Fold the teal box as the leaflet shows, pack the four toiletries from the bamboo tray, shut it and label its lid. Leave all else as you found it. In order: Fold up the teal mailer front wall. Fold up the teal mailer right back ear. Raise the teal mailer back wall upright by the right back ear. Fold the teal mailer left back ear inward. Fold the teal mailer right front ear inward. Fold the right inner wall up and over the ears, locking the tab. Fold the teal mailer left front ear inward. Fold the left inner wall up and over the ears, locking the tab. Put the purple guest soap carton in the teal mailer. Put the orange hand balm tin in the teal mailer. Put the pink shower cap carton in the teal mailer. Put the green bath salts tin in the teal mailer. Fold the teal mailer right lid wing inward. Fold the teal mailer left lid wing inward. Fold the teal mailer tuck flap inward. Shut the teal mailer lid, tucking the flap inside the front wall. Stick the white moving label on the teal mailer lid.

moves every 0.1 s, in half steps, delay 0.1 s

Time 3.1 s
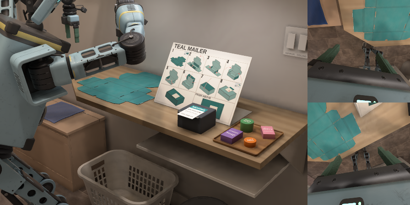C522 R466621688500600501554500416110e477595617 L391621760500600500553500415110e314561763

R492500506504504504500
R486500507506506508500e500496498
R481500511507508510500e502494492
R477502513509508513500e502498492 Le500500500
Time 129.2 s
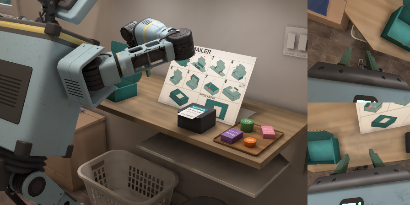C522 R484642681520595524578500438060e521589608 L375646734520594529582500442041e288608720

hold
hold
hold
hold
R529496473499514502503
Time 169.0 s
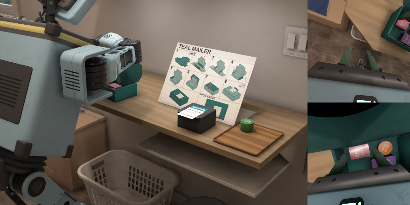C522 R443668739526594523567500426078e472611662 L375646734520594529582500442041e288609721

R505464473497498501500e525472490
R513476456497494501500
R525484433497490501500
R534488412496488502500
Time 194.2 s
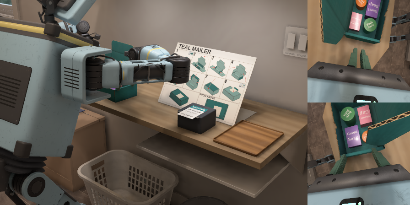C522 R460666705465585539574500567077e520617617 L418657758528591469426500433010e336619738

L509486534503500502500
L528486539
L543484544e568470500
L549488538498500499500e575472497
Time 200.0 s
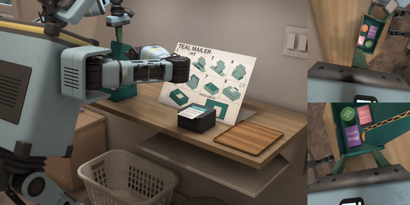C522 R460666705464585539574500567077e520616617 L455619737500600501425501434000e381586726

hold
hold
hold
L502504504499500502500
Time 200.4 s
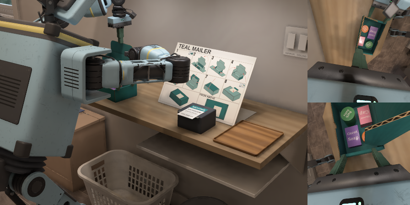C522 R460666705465585539574500567077e520616617 L455619737500600502425501433000e382586725

L503502507
L505500510
L506498513498498499500
L506498513
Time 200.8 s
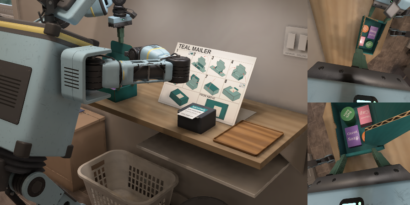C522 R460666705465585539574500567077e520616617 L455619738499600502426500433000e383586724

L506498513497498501500
L505500510497500501500
L503506507
L502512504
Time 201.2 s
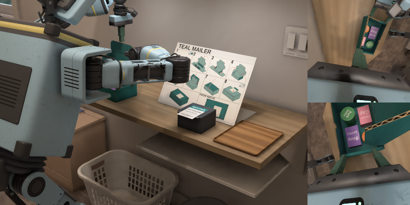C522 R460666705465585539574500567077e520616617 L456618739499600500426499433000e385586723

L502514504
L502512504
L501512506
L502502504
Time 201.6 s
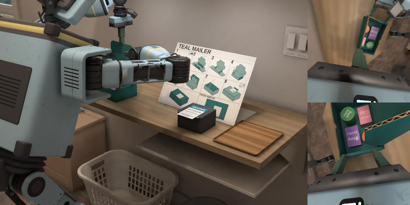C522 R460666705465585539574500567077e520616617 L456620739499600500426500433000e385587723

hold
hold
L501504506
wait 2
L498504503
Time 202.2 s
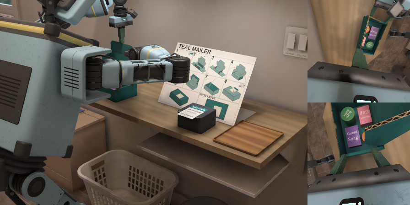C522 R460666705465585539574500567077e520616617 L456620739499600500426499433000e385587723

L496506500499498497500
L492508497
L488510493
L484512488
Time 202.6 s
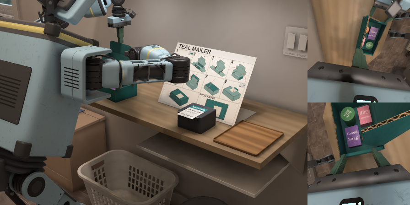C522 R460666705465585539574500567077e520616617 L455620738501600500427501432000e382587725

L482516487
L481524486
L479530485
L481542486
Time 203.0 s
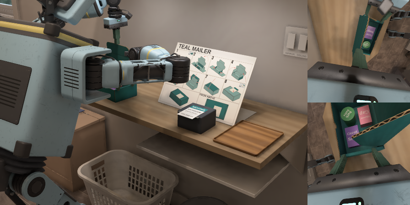C522 R460666705465585539574500567077e520616617 L450620734501600501427501432000e377588728

L482554487
L484564488
L487560490
L484548488e478516512
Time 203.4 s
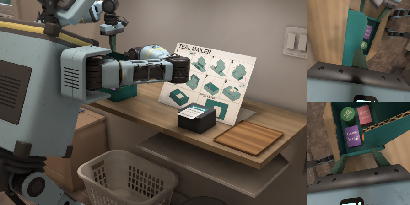C522 R460666705465585539574500567077e520617617 L446629730500600500427501432000e372593732

L482546487
L492542495
L504538505
L510534511
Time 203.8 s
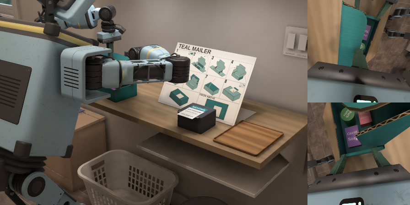C522 R460666705465585539574500567077e519616617 L443637727501600500427501432000e367596734

L513530513
L515528514
L513522513
L502500504
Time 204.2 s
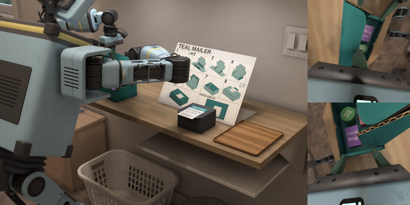C522 R460666705465585539574500567077e519616617 L445642729501600500427500432000e369599734

L490476494
L489462491
L495456497499500502512
L508446510
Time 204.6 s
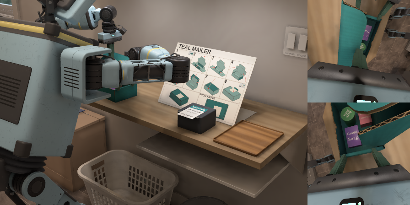C522 R460666705465585539574500567077e520616617 L443635728501600500427500432000e368597734

L521442523500500500534
L533454530
L540470537500502500530e540474478
L541488540
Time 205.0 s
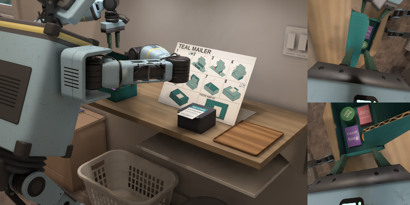C522 R460666705465585539574500567077e519616617 L448624732500600500427500432041e373591731

L539504539500500500518
L530520528
L515528517500500500504
L505534508
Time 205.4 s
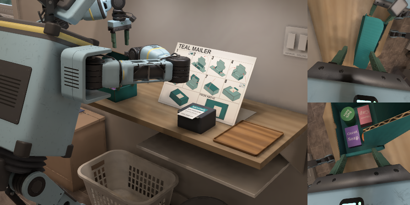C522 R460666705465585539574500567077e519616617 L455625738500600500426500433070e382590726

L497536501
L495536497
L495538497500498500494
L497540498
